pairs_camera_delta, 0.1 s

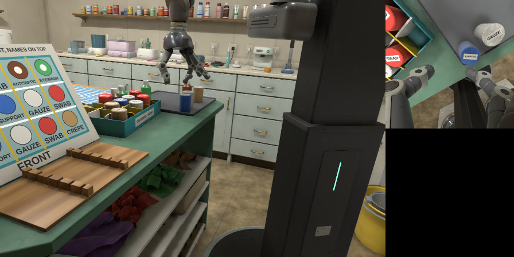R -63 -195 1053, -6 94 32, 86 -11 50, 56, tips 0 -40 175, 30 124 157, 0 39 178, -30 123 158. Base. Camera 1109, 5 -94 -33

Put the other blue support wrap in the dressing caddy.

position x=+25 y=-4 z=+24 rotation rx=+0.1 ry=+0.1 rz=-0.2 grip=+1 thumb thumb_x=+0 thumb_y=+0 thumb_z=+0 index index_x=+0 index_y=+0 index_z=+0 middle middle_x=+0 middle_y=-1 middle_z=+0 ring ring_x=+0 ring_y=+2 ring_z=-2 | base forward=+0 left=+0 turn_left=+0.0
